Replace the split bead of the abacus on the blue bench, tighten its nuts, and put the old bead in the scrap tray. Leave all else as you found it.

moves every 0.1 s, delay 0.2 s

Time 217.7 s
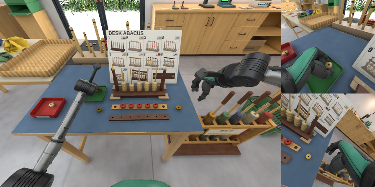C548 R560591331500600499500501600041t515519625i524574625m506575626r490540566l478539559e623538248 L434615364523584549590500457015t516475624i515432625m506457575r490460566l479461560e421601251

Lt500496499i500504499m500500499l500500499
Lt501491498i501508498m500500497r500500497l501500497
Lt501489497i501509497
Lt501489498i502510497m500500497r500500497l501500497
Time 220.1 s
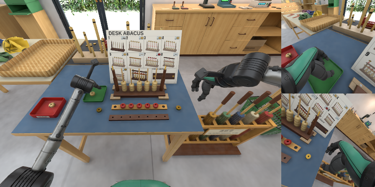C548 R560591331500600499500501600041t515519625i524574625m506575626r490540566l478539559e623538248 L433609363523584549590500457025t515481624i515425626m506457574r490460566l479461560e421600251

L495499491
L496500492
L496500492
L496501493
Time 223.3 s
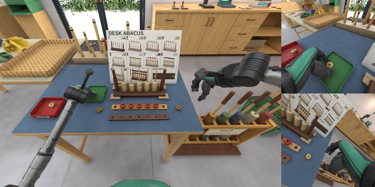C548 R560591331500600499500501600041t515519625i524574625m506575626r490540566l478539559e623538248 L428615355523584549590500457013t515474624i515436625m506457573r490460565l479461558e417602241

Lt501495499i501505499m500500497
L500498500m500500497r500499498l500499498
L500492500
L500485500
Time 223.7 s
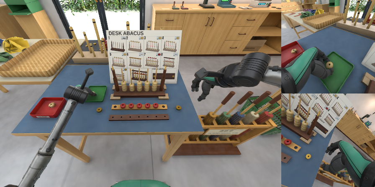C548 R560591331500600499500501600041t515519625i524574625m506575626r490540566l478539559e623538248 L428615355523584549590500457013t515473624i515435625m506456569r490460561l479460555e417602242

L500482500
L500483500
L500489500
hold
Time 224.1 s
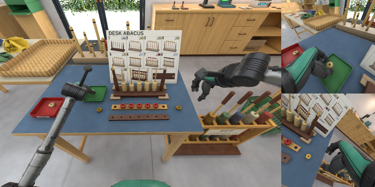C548 R560591331500600499500501600041t515519625i524574625m506575626r490540566l478539559e623538248 L428610355523584549590500457013t516473624i515435625m506456567r491459560l479459554e417602243

hold
hold
L500488500500501500500
L500475500500503500500e494495509
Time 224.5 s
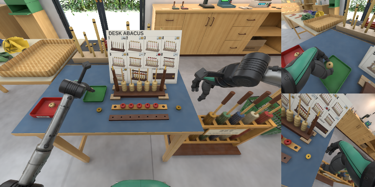C548 R560591331500600499500501600041t515519625i524574625m506575626r490540566l478539559e623538248 L428608355523584549590500457013t516473624i515435625m506456567r491459560l479459554e417602244

L501461500500505500500t500495499i501506499e492492515
L503453499500506500500e494490520
L509448497500507499500i500505499e497489524
L516448495500507500500e500488527
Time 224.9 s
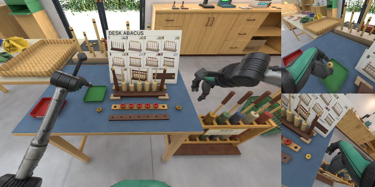C548 R560591331500600499500501600041t515519625i524574625m506575626r490540566l478539559e623538248 L429596354526584548588501452013t516474624i516435626m506456567r491459560l479459554e415600248

L525452492500507500500e505488528
L533458490500507500500
L542468491499507500500t499494499i501507498m500499499r499499499
L548477494499507500500t500492499i502508498m500499498r499499498l500500499
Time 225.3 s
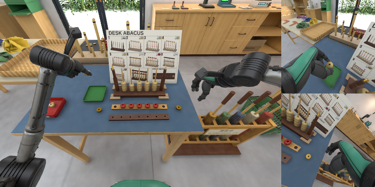C548 R560591331500600499500501600041t515519625i524574625m506575626r490540566l478539559e623538248 L437575351531584545583500444013t516474624i515435626m506457567r491459560l479459554e415595258

L552489501500506500500t500491498i501509498m500499498l500499498
L553498506500504500500t500489497i501509497m500499498r500499498
L550502507500502500500t501489497i502511497m500500498r500499498e524494515
L545502507i502511497l500500499e515491515
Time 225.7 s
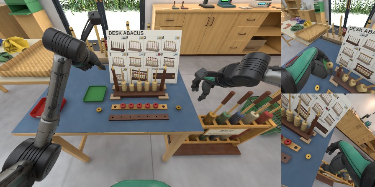C548 R560591331500600499500501600041t515519625i524574625m506575626r490540566l478539559e623538248 L457568350534584542577500437013t515473624i515435625m507455565r490458558l478459552e423592268

L537504506m500500499r500499499e508490513
L531506505e503490511
L521508503e498492507
L513509501t501491498i501510498e497497502
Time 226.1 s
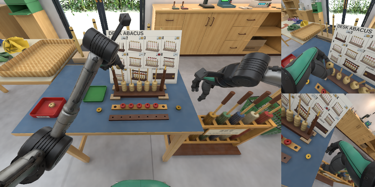C548 R560591331500600499500501600041t515519625i524574625m506575626r490540566l478539559e623538248 L475569353534584542577500436013t515473624i516435625m507455563r490457556l478458551e431588275

L506507500t501492498i501509498e498501500
Lt500495499i500505499
Lt500496499m500500502r500501501l501500501
L499499500m500501503r500501502l501501502
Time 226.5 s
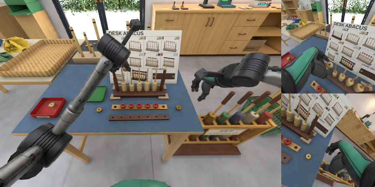C548 R560591331500600499500501600041t515519625i524574625m506575626r490540566l478539559e623538248 L480572354535584542577500436013t515473624i515435626m507455563r490457556l478458551e431586277

Lr500501502
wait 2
L501500501
L502499502
L503499504
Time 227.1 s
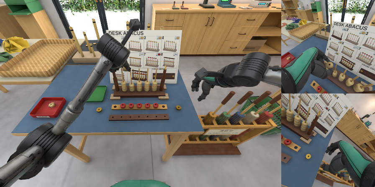C548 R560591331500600499500501600041t515519625i524574625m506575626r490540566l478539559e623538248 L480572354535584542577500436013t515474624i515435626m507456566r490458559l479459553e430586277

L504499504
L504500504
L504499504
L503499505
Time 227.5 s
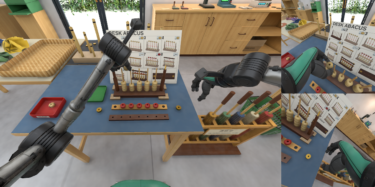C548 R560591331500600499500501600041t515519625i524574625m506575626r490540566l478539559e623538248 L481572355535584542577500436013t515474624i515435626m507456566r490458559l479459553e432586278

L503499504e499495504
L503500504e496494505
L503500504e495493505
L503500504e498495504
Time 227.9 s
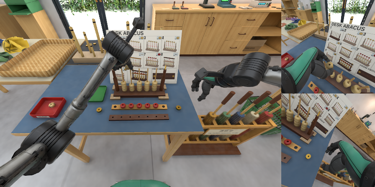C548 R560591331500600499500501600041t515519625i524574625m506575626r490540566l478539559e623538248 L483572357535584542577500436013t515474624i515435626m507456566r490458559l479459553e432585279

L503500504e500497503
L503502503
L502503501
L501504500502497499500
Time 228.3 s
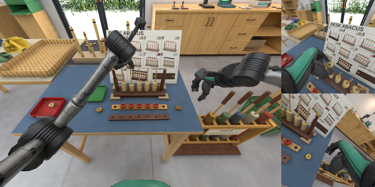C548 R560591331500600499500501600041t515519625i524574625m506575626r490540566l478539559e623538248 L484572359535584542577500436013t515474624i515435626m507456566r490458559l479459553e431582281

L500505498504493498500
L501505498506488497500
L501506498507485497500
L501506498507484497500
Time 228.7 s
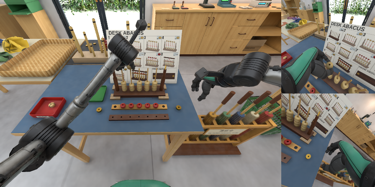C548 R560590331500600499500501600041t515519625i524574625m506575626r490540566l478539559e623538248 L485574359534582545580501439013t515474624i515435626m507456566r490458559l479459553e432583280

L501505497508484496500
L501505497508484496500
L501506498508484496500
L502504499506487497500e509500500
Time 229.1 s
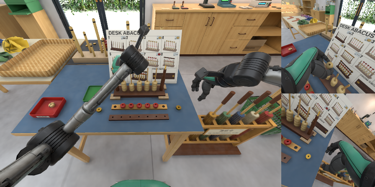C548 R560590331500600499500501600041t515519625i524574625m506575626r490540566l478539559e623538248 L485576359526575560591501459013t515474624i515435626m507456566r490458559l479459553e436586278

L501502499e504498501
hold
hold
hold
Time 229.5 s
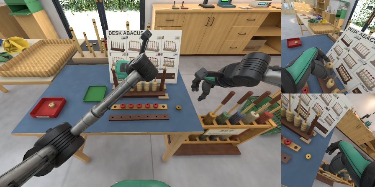C548 R560591331500600499500501600041t515519625i524574625m506575626r490540566l478539559e623538248 L485578359518569570597500475013t515474624i515435626m507456566r490458559l479459553e440587277

L500504500502498500500
L500512499506494499500
L501520498508491498500
L501524498506489499500
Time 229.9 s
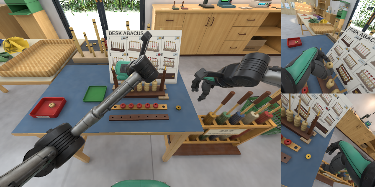C548 R560591331500600499500501600041t515519625i524574625m506575626r490540566l478539559e623538248 L485579359517568572597500477013t515474624i515435626m507456566r490458559l479459553e440587277

L502525499504489500500
L502525499502488500500
L501525499501490500500
L500524499
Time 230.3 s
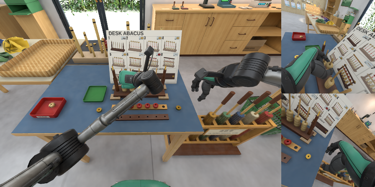C548 R560591331500600499500501600041t515519625i524574625m506575626r490540566l478539559e623538248 L485589359506562579600500493013t515474624i515435626m507456566r490458559l479459553e443591274

L500520499500498500500
L500515499
L500510500
hold
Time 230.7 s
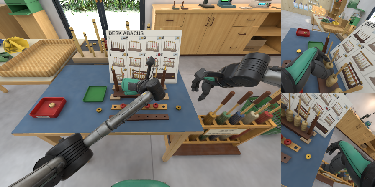C548 R560591331500600499500501600041t515519625i524574625m506575626r490540566l478539559e623538248 L485598359499561579600500500013t515474624i515435626m507456566r490458559l479459553e447593271

hold
Lt499494499i501506498m500500501
Li501505498
Lt499497500i500502500
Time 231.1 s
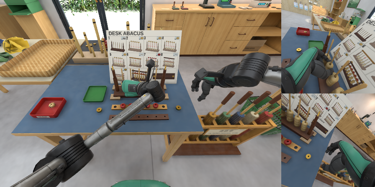C548 R560591331500600499500501600041t515519625i524574625m506575626r490540566l478539559e623538248 L485600359500561579600500500013t516474624i515436625m507456566r490458559l479459553e447593271

Lt501500500i500500501m500500499
L500498497t500501500i500499501
L499495493t500502500i500498500
L500490487500501500500
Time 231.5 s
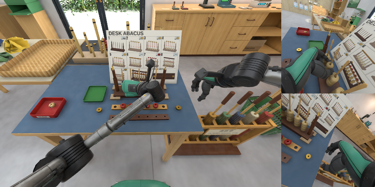C548 R560591331500600499500501600041t515519625i524574625m506575626r490540566l478539559e623538248 L485600359499561579600500500014t516474624i515435626m507456566r490458559l479459553e447593271

L500485481500502500500m500500501
L500483479499506500500t500499500i500498500m500501503r500500502l500501502
L499483480498511500500m500502504r500500504e479504495
L498485482497515500500m500502504l501502503
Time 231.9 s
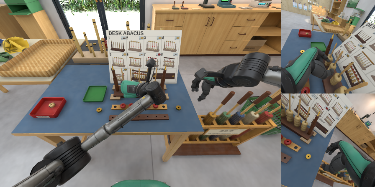C548 R560591331500600499500501600041t515519625i524574625m506575626r490540566l478539559e623538248 L485595352502562579600500498016t516476624i515433626m507456566r490458559l479459553e445594269

L498486483497515500500m500500502r500500503l501502503
L499489487498512500500t499500500m500500502
L499494493m500500502r500500502l500500502
hold
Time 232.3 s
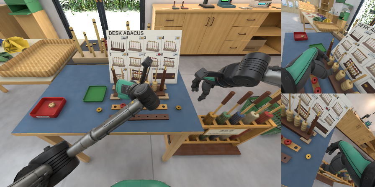C548 R560591331500600499500501600041t515519625i524574625m506575626r490540566l478539559e623538248 L485589345517564575598500478015t516475624i515431626m507458570r490458563l479462557e437596266

Lm500499502r500501501
Lr500501501l500499501
Lt500501500i500498500
Lt500509502i501489502m499499512
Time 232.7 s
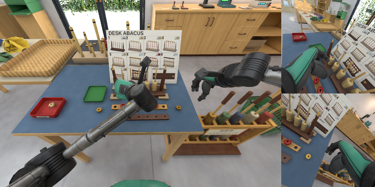C548 R560591331500600499500501600041t515519625i524574625m506575626r490540566l478539559e623538248 L485588344519565574597500475015t515475624i515431626m507458572r490459565l479462559e434596265

Lt500522502i503477502m498490533
Lt500531499i506471499m497457548r500500501
Lt500527497i506476496m500446538
Li505487496m502454516
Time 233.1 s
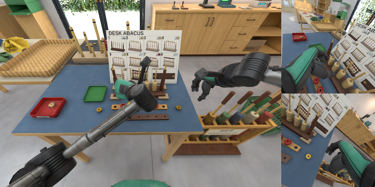C548 R560591331500600499500501600041t515519625i524574625m506575626r490540566l478539559e623538248 L485588344519565574597500475043t515491627i517412628m505453599r490459565l479461559e434596266

Lm502473501
hold
Li501499500
hold
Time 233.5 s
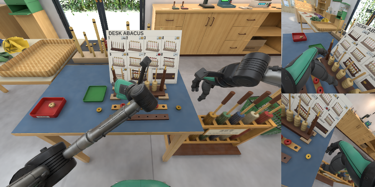C548 R560591331500600499500501600041t515519625i524574625m506575626r490540566l478539559e623538248 L485588344519565574597500475096t515511623i523395624m506396626r490459566l479461559e434596266

hold
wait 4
R499500500 L499500500499501501500t500498501i500502501m500501500
R495501500 L495503498496508504500t500489501i500510501m500507500
R490503501 L489505496493516509500t500484501i500515501m500512500
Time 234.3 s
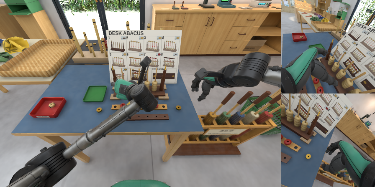C548 R560591331500600499500501600041t515519625i524574625m506575626r490540566l478539559e623538248 L485588344519565574597500475096t515512623i524394624m506394625r490459566l479461559e434596266

R485505501 L486507495491520511500t500488501i500512500m500513500e466494496
R482507501 L486507495490520512500t501493500i500510499m500512500
R478508502 L487506495490520512500i500512500m500512500
R476509502 L487506495490520512500t500498498i500512500m500512500
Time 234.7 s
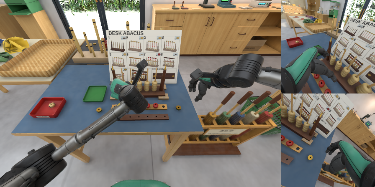C548 R556592331500600499500501600041t515519625i524574625m506575626r490540566l478539559e622539251 L482590342525573564590507457076t515498626i524409625m506405625r490459566l479461559e426595264

R474510502 L487507495491520512500t500493499i500505500m500512500
R472511502 L487507495491520511500t500488500i500505500m500505500
R472510502 L487507495490520511500t500488500i500504500m500505500e472485497
R473510502 L487507495490520512500t500497500m500502500r500500499
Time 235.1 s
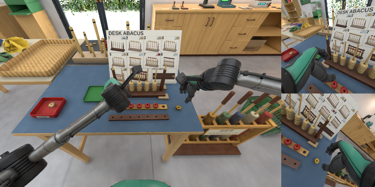C548 R547596332500600499500501600041t515519625i524574625m506575626r490540566l478539559e618542260 L477594339526585546572514432057t515493624i524422625m506421625r490459566l479461559e413592262

R476509502 L488506496491520512500t499500500r500501500
R478509502 L489507495491520511500t500501500
R481510502e488503515 L489507495490520511500t500495500i500502500m500502500
R484511501 L489508495490520512500t500498500i500500501m500501500
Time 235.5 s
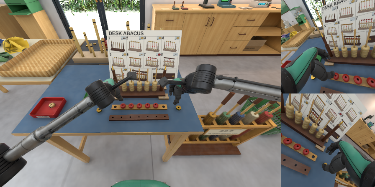C548 R536600333500600499500501600041t515519625i524574625m506575626r490540566l478539559e612545269 L472597337521594526546514413044t515485624i524426625m506425625r490460566l479461559e403586261

R490512501 L490510496491520512500t500498500i500501500m500501500r500499500
R495514500 L493512497491520511500t500499500i500499500
R498513500 L495514498493516509500
R499511499 L497516499495510506500m500499500
